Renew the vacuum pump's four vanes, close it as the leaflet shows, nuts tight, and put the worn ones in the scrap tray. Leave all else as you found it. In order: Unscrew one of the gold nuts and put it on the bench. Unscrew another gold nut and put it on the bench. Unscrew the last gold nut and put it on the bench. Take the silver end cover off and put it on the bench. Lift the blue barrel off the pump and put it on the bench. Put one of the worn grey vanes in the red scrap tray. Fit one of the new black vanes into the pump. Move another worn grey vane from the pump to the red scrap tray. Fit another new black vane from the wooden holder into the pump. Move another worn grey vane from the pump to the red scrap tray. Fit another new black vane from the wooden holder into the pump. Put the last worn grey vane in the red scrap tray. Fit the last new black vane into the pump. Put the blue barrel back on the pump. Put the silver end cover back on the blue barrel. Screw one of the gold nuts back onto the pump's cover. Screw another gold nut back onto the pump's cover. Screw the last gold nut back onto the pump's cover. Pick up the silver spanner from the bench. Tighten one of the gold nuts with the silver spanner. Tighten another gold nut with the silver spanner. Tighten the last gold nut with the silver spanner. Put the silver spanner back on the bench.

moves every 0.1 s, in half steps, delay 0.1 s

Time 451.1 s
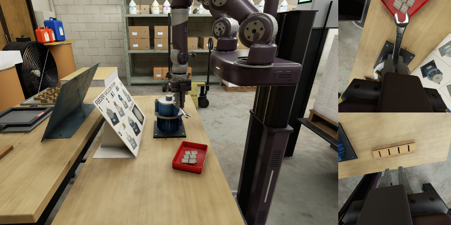C523 R518581577500600500498500600020e530456564 L512591472501600499405501468012e518464468

L494500495499510502500
L494500495497512501500
L494500495497514501500
L493500496498514499500
Re504502496 L491500495498516499500e503504495
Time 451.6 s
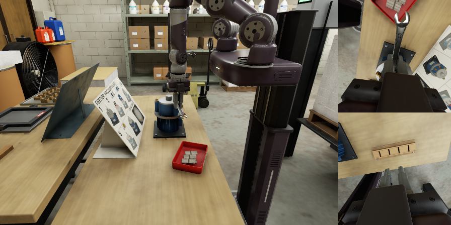C523 R518581577500600500498500600020e530456564 L510591471500600499402500480012e517465467

L490500497500518500500e507504490
L488494496499520502500e508500488
L486492497498522499500e504496493
L485492499501524498500
L485492503501524498500
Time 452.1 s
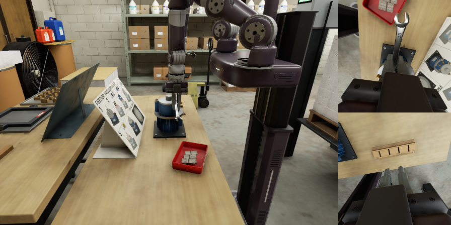C523 R518581577500600500498500600020e532456563 L507592470500600498400500496012e516466466

L487496503502520501500
L493498501501512503500
L498496499499504502500
L498496499
hold
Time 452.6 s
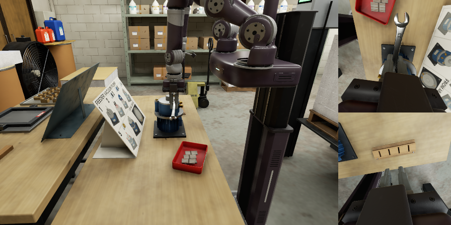C523 R518581577500600500498500600020e531456563 L505591471499600498400499509012e516465466

hold
L504486497498500499500
L502468496496500500500
L502460496496500500500
L504462497496500500500
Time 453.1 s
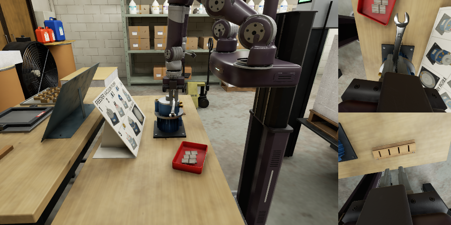C523 R518581577500600500498500600020e531456563 L504587471499600496400500509012e518462465

L504474497496500500500
hold
hold
hold
hold
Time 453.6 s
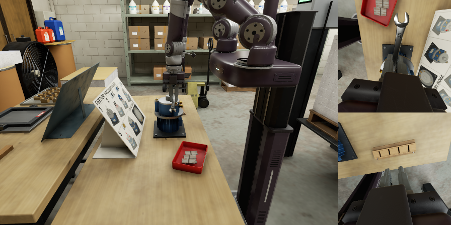C523 R518581577500600500498500600020e531456563 L505583471499600494400500509012e521458464

hold
L504498497
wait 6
L507500499498494504500
L513500502497486510500
L513498505498484513500
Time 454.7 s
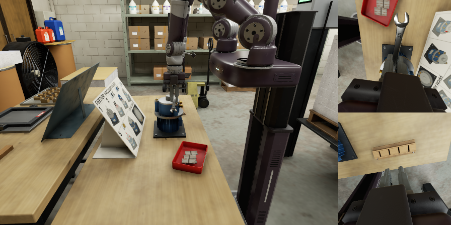C523 R518581577500600500498500600020e531456563 L506583471498600493400498505012e521458465

L513498505499484511500
L514498503499484511500
L513498505499484511500
L515500505502482510500e514500516
L515502505506482510500e511500514
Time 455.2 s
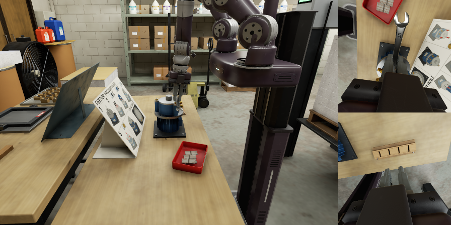C523 R518581577500600500498500600020e531456563 L509583473488599491402487488012e526458470

L514502507508484511500e509500513
L514500507509484509500e510500512
L514500507510482507500e507500508
L514502507512482506500e504502504
L516502508514484503500
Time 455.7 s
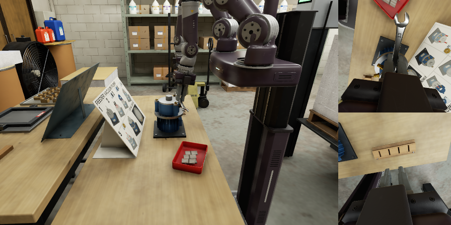C523 R518581577500600500498500600020e531456563 L513584476482598497406482471012e528458473

L514502507513484500500
L512502506512484499500
L512502506512486499500
L515504505511488496500
L515504505510488494500
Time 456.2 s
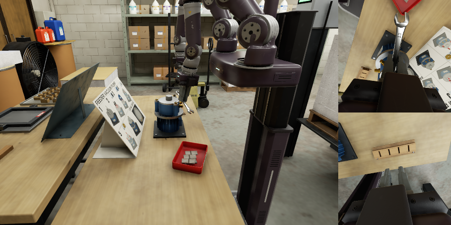C523 R518581577500600500498500600020e531456563 L516585478482598505410486458012e529459472

L513504505509488491500
L513504502505490489500
L509504500501492489500
L508506497496494489500
L506506496492496489500
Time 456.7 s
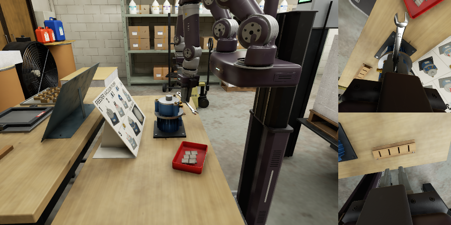C523 R518581577500600500498500600020e531456563 L518586479490599508414496449012e527460472

L504506496488496487500
L506506496489496486500
L504504496490498488500
L504502496495500493500
L504500497
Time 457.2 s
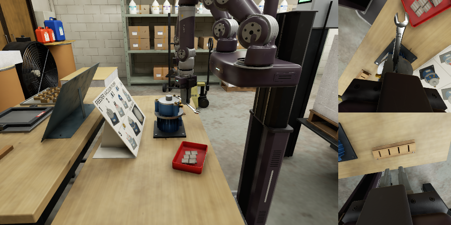C523 R518581577500600500498500600020e531456563 L519588478502600499415501447012e526462473

hold
hold
L488490483
L474484467500502500500
L461492453500512500500
L451506446502522501500
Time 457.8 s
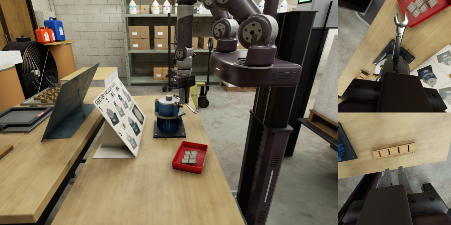C523 R518581577500600500498500600020e531456563 L516587475502600499415501448012e524461469

L445512441504530502500
L441516439504532502500
L443524440502532501500
L445534441502530501500
L448548444501526503500
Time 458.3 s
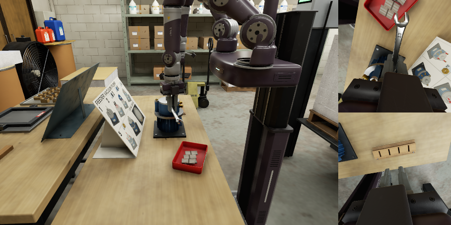C523 R518581577500600500498500600020e531456563 L502591459501600500404501472012e512465455

L451560446501522503500
L455568448502520501500
L459570452502518501500
L472574468502512501500
L485576481502508501500
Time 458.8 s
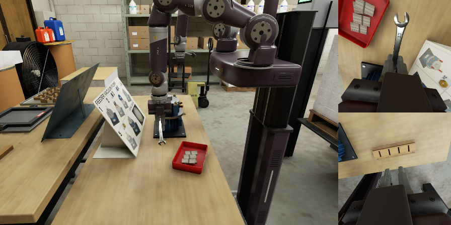C523 R518581577500600500498500600020e531456563 L489609445500600500400500493012e500482443

L495578493
L501576498
L503556499
L503534499
L503522499
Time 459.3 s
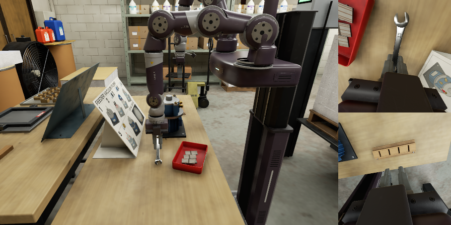C523 R518581577500600500498500600020e531456563 L486629442500600500400500496012e495502441

L503520499
L503524499
L504524497
L504514497
L504504497
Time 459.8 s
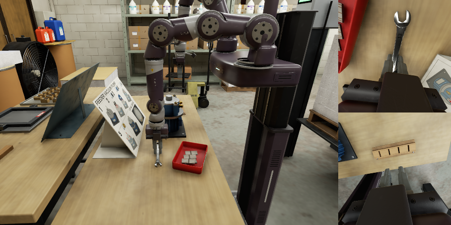C523 R518581577500600500498500600020e531456563 L486635443500600500400500496013e495508441

hold
hold
L504464497
L504424497
L503406499
L505406503500498500500
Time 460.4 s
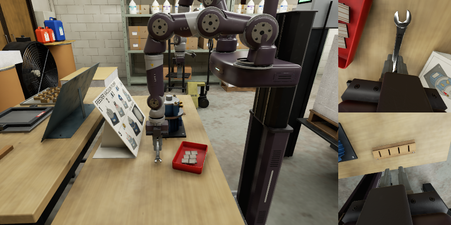C523 R518581577500600500497500600020e531456563 L486627442499600500400499496012e496500441

L517408515501494498500
L529412526499490497500
L537414532501488498500
L541416539500486500500
Re499500502 L545422543500484500500e554426534
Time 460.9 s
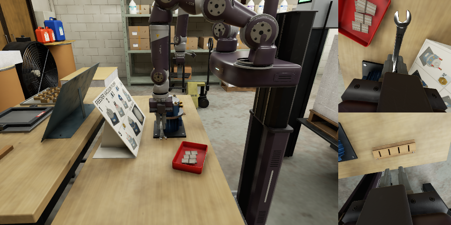C523 R518581577500600500498500600020e531456563 L492602448499600500401499489012e502476445

L549430545500484500500e555434537
Re496500503 L552448551501478503500e553452541
L555468555503474504500
L553484554504474504500
L548490551508476506500
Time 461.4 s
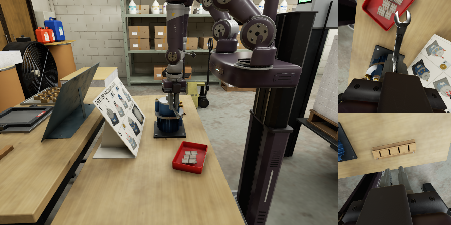C523 R518581577500600500498500600020e531456564 L505587461496600501404497471012e516461456

L548494551511476505500
L552496556511472505500
L551502550510474503500
L534512531506486501500
L513516509
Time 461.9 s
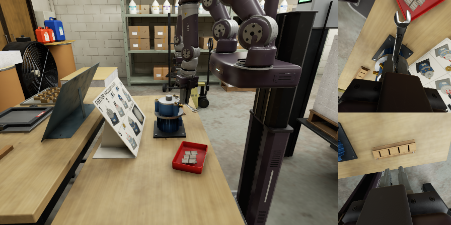C523 R518581577500600500498500600020e531456564 L519587476490599507415495448012e528461470

L503510499
Le590520420
Le593516419
Le593516419
Le593516419
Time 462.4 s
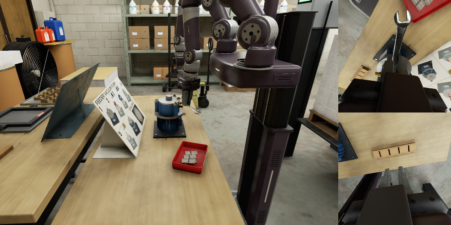C523 R518581576500600500497500600020e531456563 L519589477490599508415496447012e527463471

Le593516419
Le593516419
Le593516419
hold
hold
L493498487504500500500
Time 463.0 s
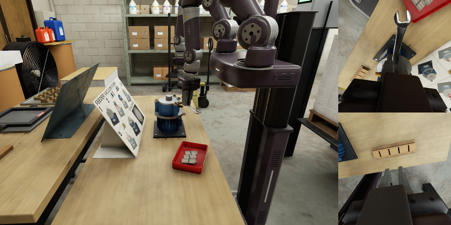C523 R518581577500600500497500600020e531456564 L520589477490599508415496447012e527463471

L485498477508500497500
L485502477506498496500
L488506483504498497500
L495508493503500499500
L501510498
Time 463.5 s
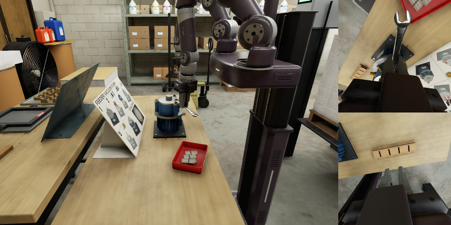C523 R518581576500600500497500600020e531456564 L516590473492599513416500446012e522464465

L501508503499502502500
L498502504499504502500
L494500499500508500500
L489500499500514500500
L492498498498514499500
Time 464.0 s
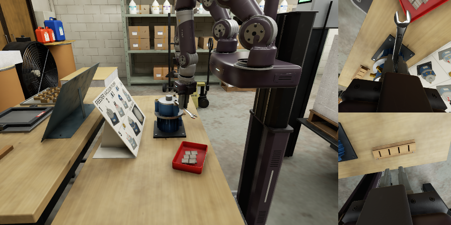C523 R518581576500600500497500600020e531456564 L515592473492599513413500450012e521466465

L496496500496510498500
L500494500491504495500
L502492501485498495500
L500494500485496495500
L501498498490498497500
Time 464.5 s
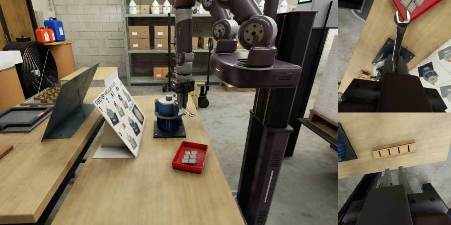C523 R518581577500600500498500600020e531456564 L514591472498600503411500454012e521464466

Re499500502 L496500498496508500500e514504494
L493498496499516502500e507502490
Re498500504 L491496495500518500500e504502488
Re498500504 L489496495500522500500e505502487
Re498500504 L485498495500530500500e504502484
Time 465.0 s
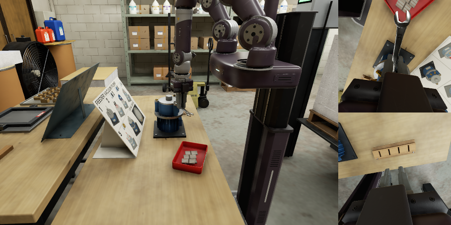C523 R518581577500600500498500600020e531456564 L513591472499600500407499464012e523465465

L480498495502536501500e495502488
L478498495502538501500e492502489
L477498497501540503500
L476498499501540503500
L475498501501540503500
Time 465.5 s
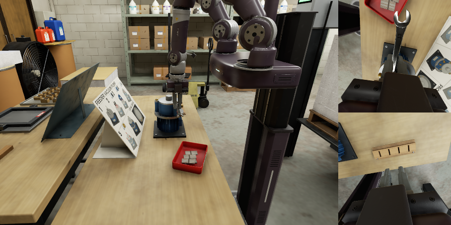C523 R518581577500600500498500600020e530456564 L508591471500600500400500496012e522466462

L474498503501542503500
L473498504501542503500
L474498507501540503500
L473498509503540504500
L474500511503542504500
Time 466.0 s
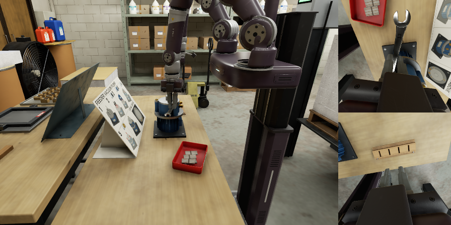C523 R518581576500600500497500600020e530456564 L502591472501600499406501535012e520467461

L473500513503542504500
L474500516503542504500
L475500519503542504500
L476500521505544503500
L477500524506544501500
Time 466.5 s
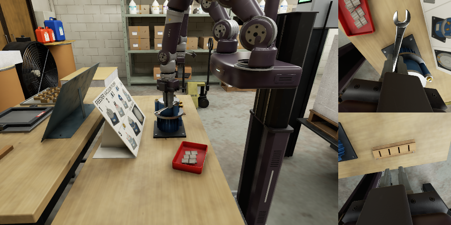C523 R518580576500600500497500600020e530456564 L498591474502600499425502566012e519469462

L477500527506544501500
L479500528505544503500
L480500530507542504500
L482500531507542504500
L485500535505544503500
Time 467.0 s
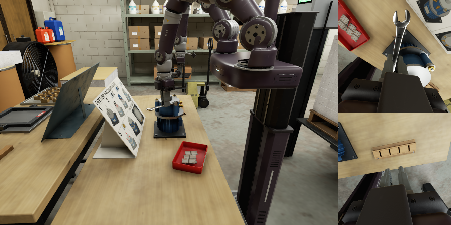C523 R518580576500600500497500600020e530456564 L494591478502600499452502588012e518471464

L485500537505544503500
L489500539506544501500
L491500540506544501500
L495500540506544501500
L497500541508542502500
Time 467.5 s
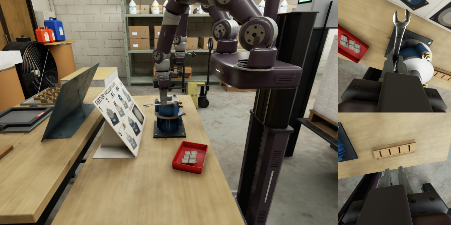C523 R518580576500600500497500600020e530456564 L493591483502600498487503599013e519472467

L499500533508528502500
L501500525506514501500
L500500522
hold
hold
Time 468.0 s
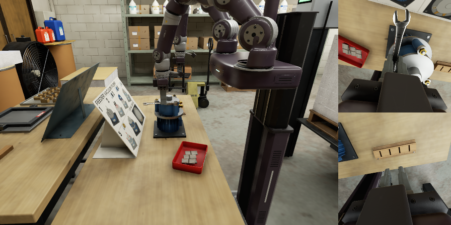C523 R518580576500600500498500600020e530456564 L492591485502600498496502600013e519472468

L502500514506500501500
L501500507504492500500
L503500499503488499500
L503498495504486500500
L503496495503488499500
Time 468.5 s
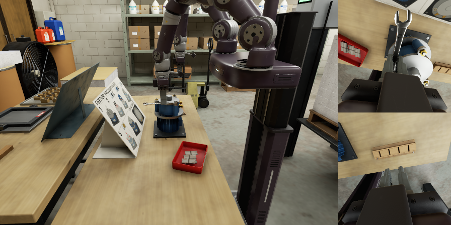C523 R518581577500600500498500600020e530456564 L492591485502600500491501600012e519472467

L504492497
L503488499
L503486499
L503480499
L501474498
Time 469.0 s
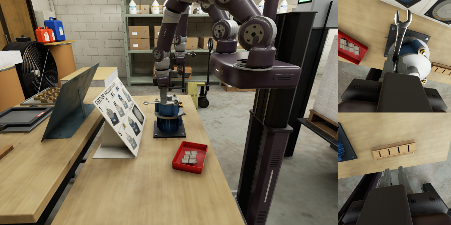C523 R518581577500600500498500600020e530456564 L493588484502600500487500599012e519470466

L502472496
L500474496500494500500
L489484499504470497500
L476494499506446496500
L470498498507434495500
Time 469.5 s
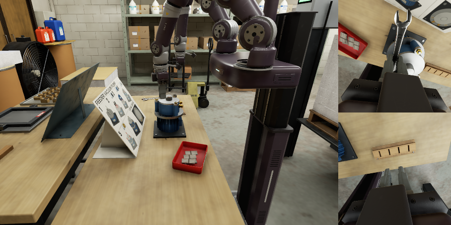C523 R518581577500600500497500600020e530456564 L491583484503600503471498596012e520466464

L470498498506432492500
L471498499506434492500
L474500498506436492500
L479510498504448493500
L485520499503464495500
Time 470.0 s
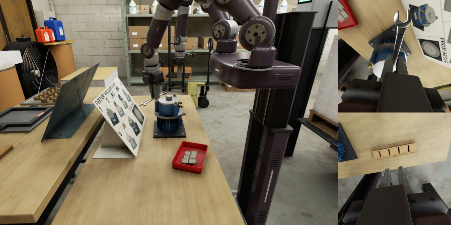C523 R518581577500600500498500600020e530456564 L482583484507599512421499561012e515469460

L494524499501482498500
L499522497500494500500
L502512496
L504502497
hold
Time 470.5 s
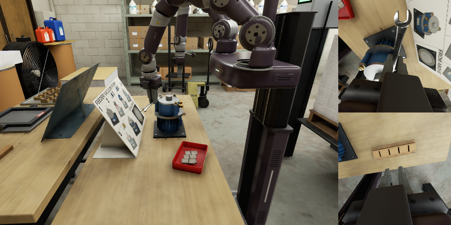C523 R518581577500600500498500600020e530455564 L481589484508599513414500550012e512475460

hold
Re492498507 L486500502
L471502503
L473506504501500503500
L486510502
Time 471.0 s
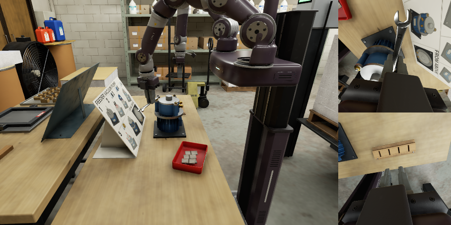C523 R518581577500600500498500600020e529455565 L477589485508599513414501551012e510476460

L494508499
L501508498
L505506503500502500500
L504504504500506500500
L500502504499510502500
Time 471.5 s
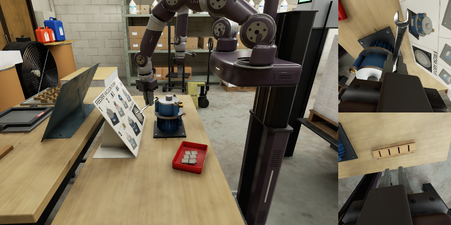C523 R518581577500600500498500600020e529455565 L475592486508599513415500552012e509480461

L497500505499512502500
L499498506499512502500
L500496504496510503500
L502494501492504507500
L503492499486498511500
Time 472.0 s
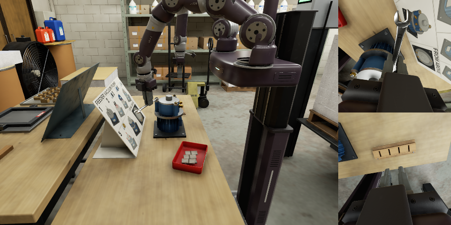C523 R518581576500600500497500600020e529455565 L474592487507599510419500559012e509480462

L504494497487496509500
L503496499492500507500
L499498502498508504500
L496500504500516500500
L495500506500518500500
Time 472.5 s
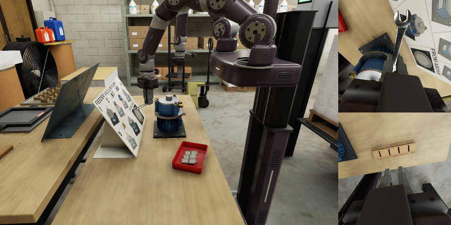C523 R518581576500600500498500600020e529455565 L474591487501600501421500562012e511479465

L492498507500520500500
L490500511502528501500
L488500514502536501500
L487500516502538501500
L488500519502538501500
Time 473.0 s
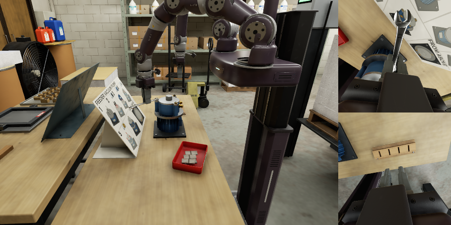C523 R518581577500600500498500600020e529455565 L471591489502600501440500580012e510481466

L490500520501540503500
L489500521501540503500
L491500522502540501500
L493500523502540501500
L494500524504540502500
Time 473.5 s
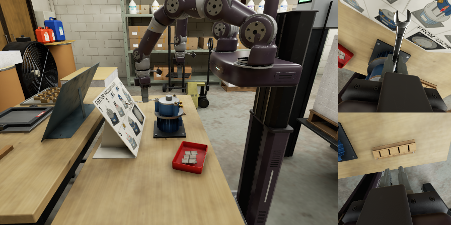C523 R518581576500600500497500600020e529455565 L469591494502600499472501596012e510485469

L496500525504540502500
L498500526504540502500
L500500527504540502500
L503500529503540499500
L505500530503542499500
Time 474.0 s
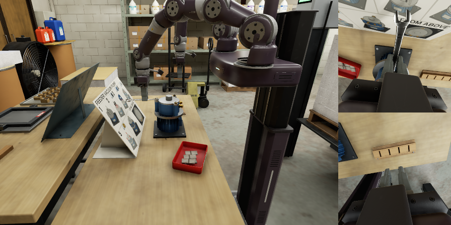C523 R518581576500600500497500600020e529455565 L468591499501600499506501600012e511487472

L507500530504542500500
L510500530504542500500
L512500529504542500500
L514500530504542500500
L517500529503542499500
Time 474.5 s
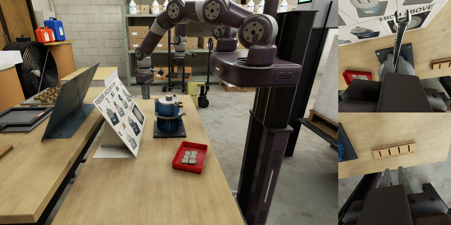C523 R518580576500600500497500600020e529455565 L469591505501600498541501591012e512489475

L520500528504542497500
L522502527504544497500
L525502526504544497500
L528502525504544497500
L530502524502544496500
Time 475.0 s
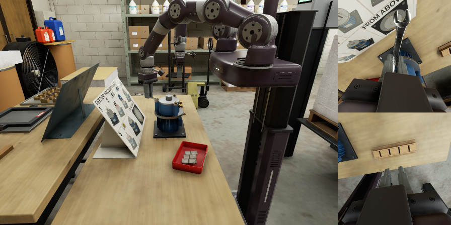C523 R518580576500600500497500600020e529455565 L472591509499600498571502571012e514489478

L532502521502544496500
L533502519503542495500
L529502514503528495500
L521502511
hold
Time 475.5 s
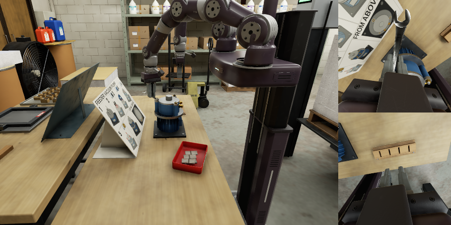C523 R517581576500600500497500600020e530455565 L475591512498600498587502549012e517487479

hold
L513502505500502496500
L508502502500496496500
L503502499500494496500
L497502496500492496500
L497498496502492496500
